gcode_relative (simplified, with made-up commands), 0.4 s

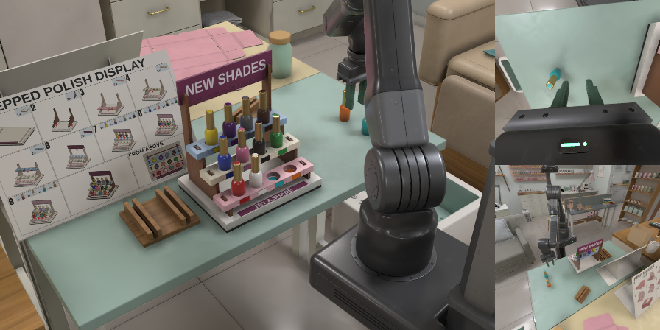R 444 -343 130, 3 1 -100, 11 99 1, 33. Base. Camera -408 765 921, 62 -53 -58, -67 -74 -3

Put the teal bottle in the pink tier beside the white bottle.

G91 G1 X2.3 Y-55.8 Z-9.8 A-0.1 B0.9 C-0.4 S33.2
